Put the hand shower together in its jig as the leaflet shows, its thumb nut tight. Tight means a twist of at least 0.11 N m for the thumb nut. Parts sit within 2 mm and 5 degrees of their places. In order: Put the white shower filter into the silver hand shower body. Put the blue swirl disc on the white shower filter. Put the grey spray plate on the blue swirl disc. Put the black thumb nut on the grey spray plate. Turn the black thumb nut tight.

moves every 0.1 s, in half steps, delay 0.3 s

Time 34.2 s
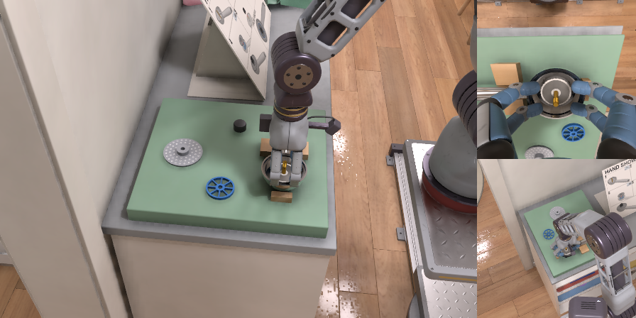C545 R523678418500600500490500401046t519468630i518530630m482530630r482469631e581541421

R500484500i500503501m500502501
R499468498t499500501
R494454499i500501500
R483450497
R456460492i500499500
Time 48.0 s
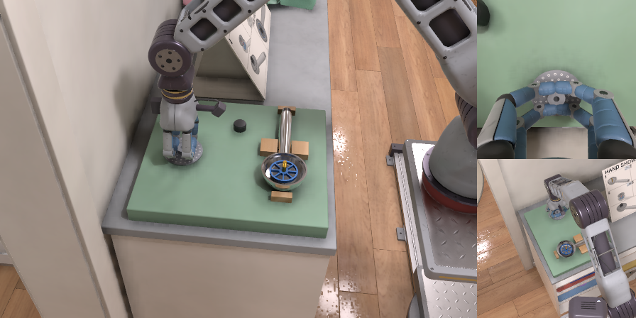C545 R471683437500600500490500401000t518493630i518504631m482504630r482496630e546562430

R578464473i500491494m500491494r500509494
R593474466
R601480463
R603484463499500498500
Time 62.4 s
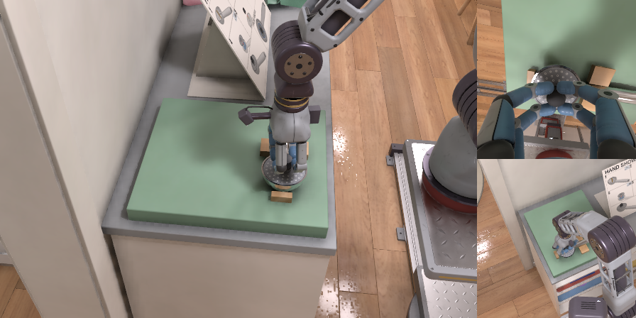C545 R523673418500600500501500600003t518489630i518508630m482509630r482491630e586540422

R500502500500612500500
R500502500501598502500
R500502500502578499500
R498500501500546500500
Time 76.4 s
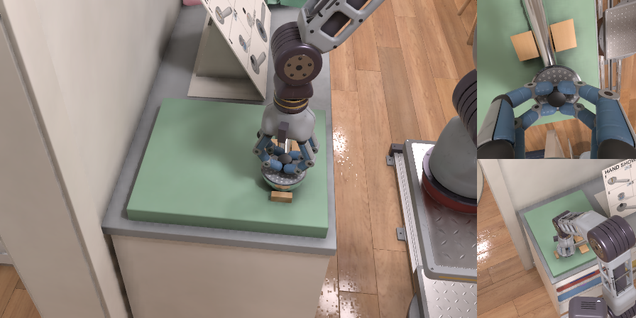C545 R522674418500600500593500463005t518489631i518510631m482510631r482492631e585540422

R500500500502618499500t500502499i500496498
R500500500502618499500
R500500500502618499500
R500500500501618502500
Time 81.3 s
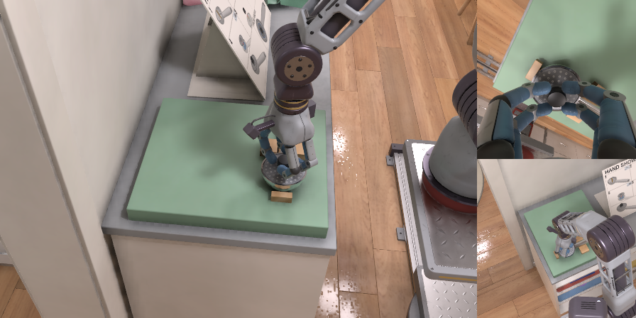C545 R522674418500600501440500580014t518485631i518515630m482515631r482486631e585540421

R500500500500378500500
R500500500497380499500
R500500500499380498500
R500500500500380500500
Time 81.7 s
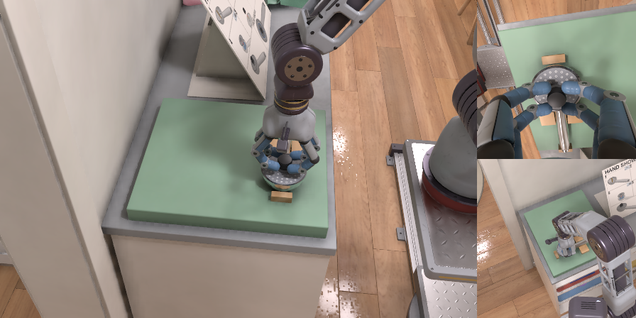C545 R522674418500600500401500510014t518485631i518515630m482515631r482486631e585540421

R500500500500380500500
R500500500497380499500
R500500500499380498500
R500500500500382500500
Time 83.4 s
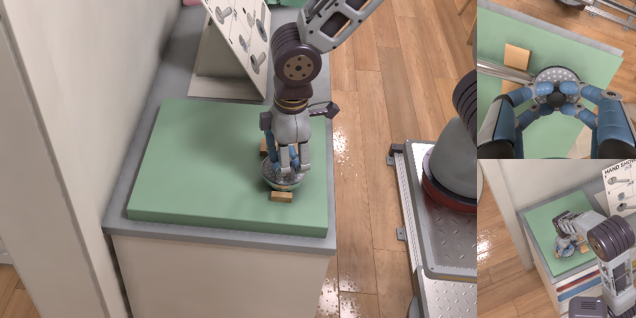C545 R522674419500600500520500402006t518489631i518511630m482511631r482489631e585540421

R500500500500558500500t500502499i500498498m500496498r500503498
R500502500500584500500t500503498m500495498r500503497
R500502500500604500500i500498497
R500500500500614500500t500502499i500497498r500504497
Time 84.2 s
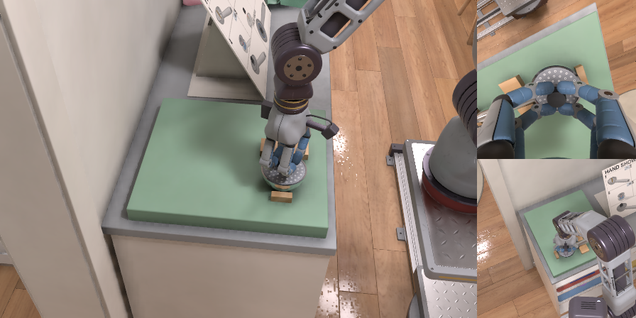C545 R522674419500600500435500424003t518490630i518509630m482509630r482492631e585540422

R500500500500618500500
R500500500500618500500
R500500500500618500500
R500500500501616502500
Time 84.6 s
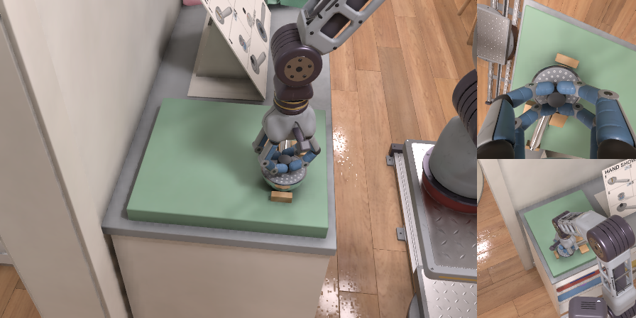C545 R522674419500600500400500495003t518490630i518509630m482509630r482492631e585540421

R500500500503614501500
R500500500502604499500
R500500500500590500500
R500500500500572500500
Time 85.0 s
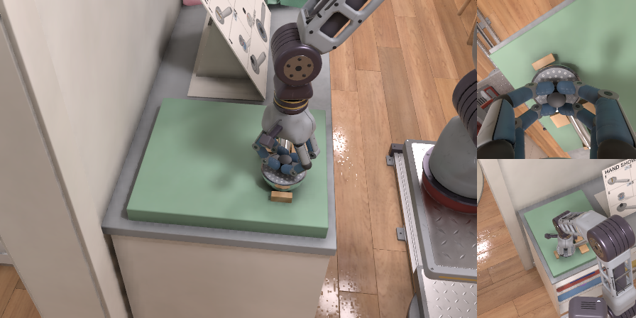C545 R522674419500600500421500561003t518490630i518509630m482509630r482492631e585540422

R500500500501558502500
R500500500500550500500
R500500500500550500500
R500500500502550499500
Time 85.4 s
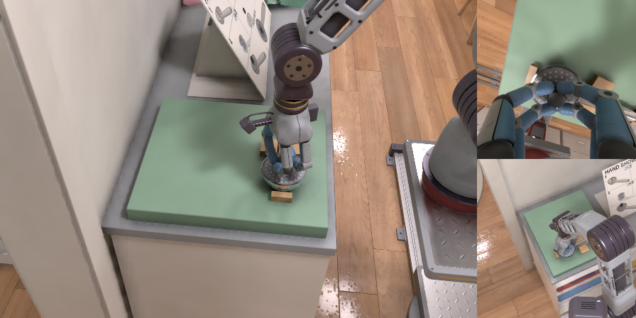C545 R522674419500600500477500597003t518490630i518508630m482509630r482492631e585540422

R500500500502550499500
R500500500500550500500
R500500500500550500500
R500500500501550502500
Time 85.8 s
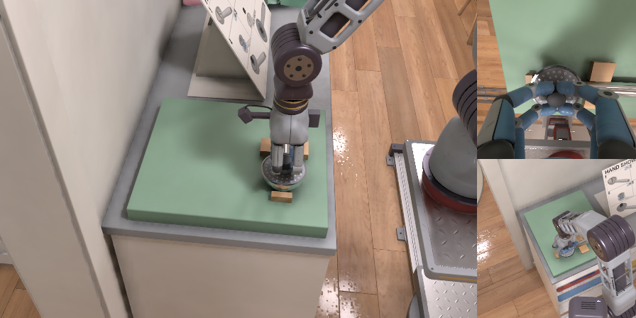C545 R522674419500600500512500599002t518490630i518508630m482509630r482492631e584540421

R500500500500548500500
R500500500500538500500
R500500500500526500500
R500500500500490500500
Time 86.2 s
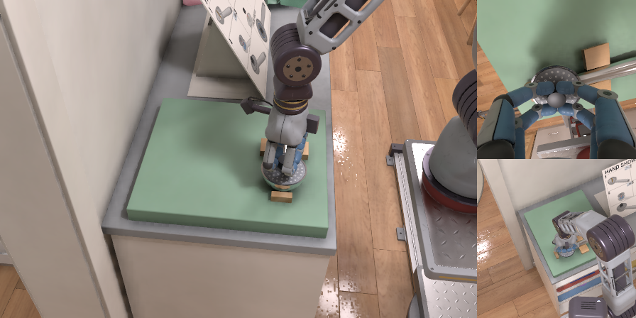C545 R522674419500600500541500591001t518490630i518507630m482509630r482493630e584540422

hold
hold
hold
hold
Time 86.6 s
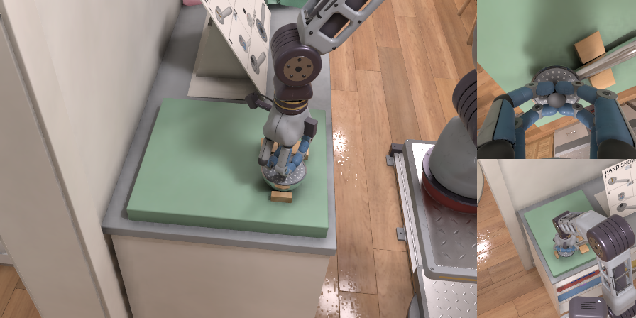C545 R522674419500600500550500586001t518490630i518507630m482509630r482493630e584540422

Rt500499500i500499500m500499499r500501499
Rt500491503i500509503m500509502r500491502
Rt500480505i500522505m500521504r500478504
Rt500477504i500527505m500525504r500473504
Ri500521503m500519503r500478503
Rm500510501r500489501
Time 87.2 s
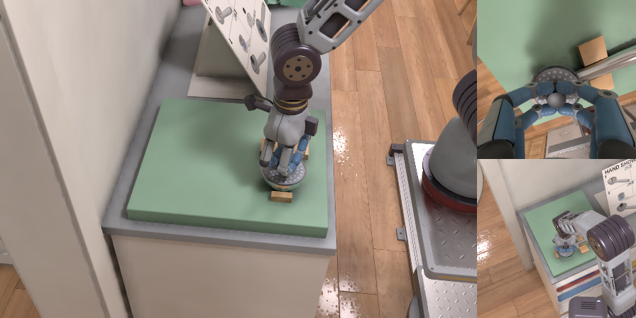C545 R522674419500600500549500587009t518485631i518510631m482512631r482490631e584540422

Ri500504500r500496500
hold
hold
hold
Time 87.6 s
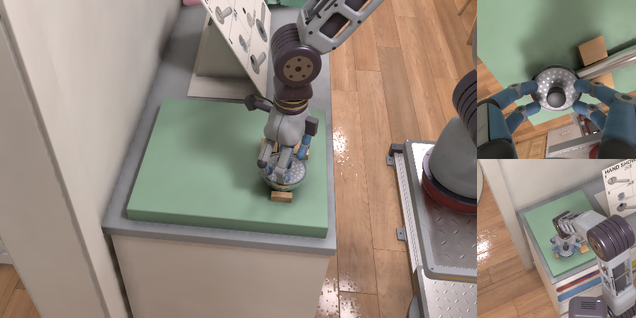C545 R522674419500600500550500587052t518466634i518534635m482533635r482466635e584540422

R500498500
hold
R500494500
R500486500
R500472500
R500456500
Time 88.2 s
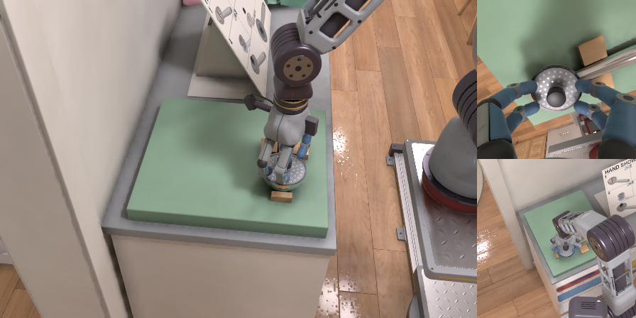C545 R522674419500600500550500587054t518465634i518535635m482535635r482465635e585540422

R503438501
R509422499
R516416499
R524422496
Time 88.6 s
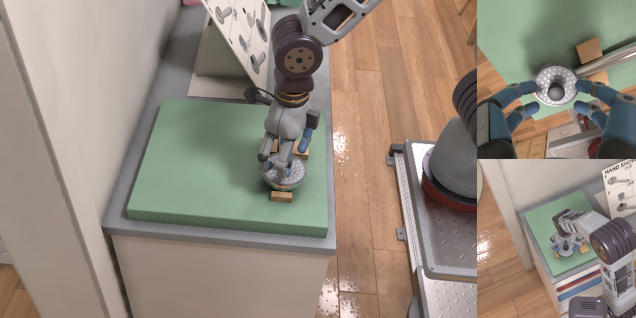C545 R522668419500600500550500587054t518465634i518535635m482535635r482465635e592538422

R527438496
R522456497
R514474500
hold
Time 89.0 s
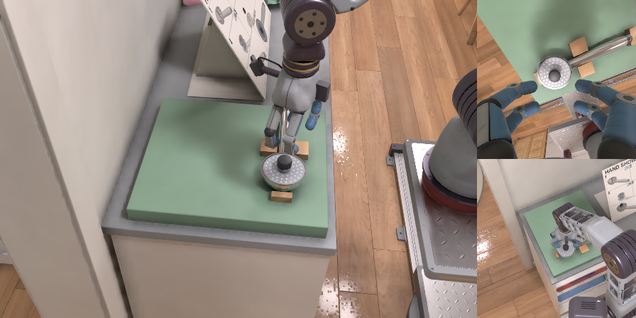C545 R525653418500600500550500587054t518465634i518535635m482535635r482465635e603536422

hold
hold
hold
hold
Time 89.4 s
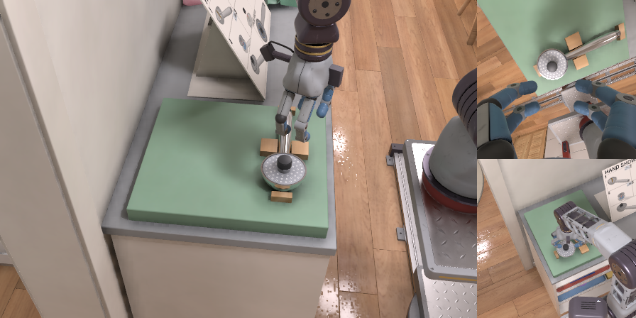C545 R529647418500600500550500587054t518465634i518535635m482535635r482465635e610535423

hold
hold
hold
hold
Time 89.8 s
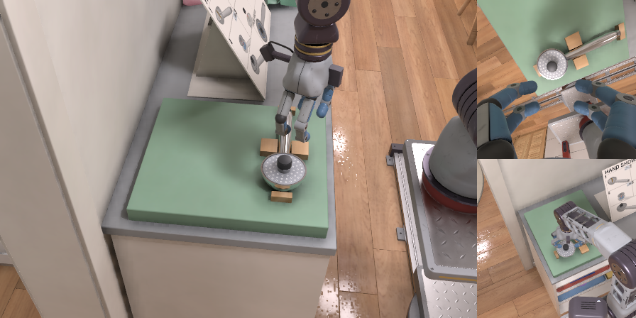C545 R529647418500600500550500587054t518465634i518535635m482535635r482465635e610535423

hold
hold
hold
hold
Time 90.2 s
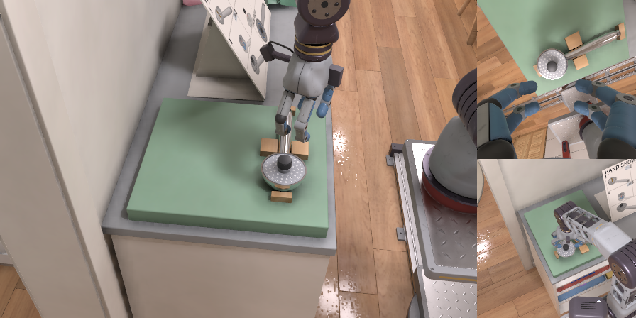C545 R529647418500600500550500587054t518465634i518535635m482535635r482465635e610535423

done
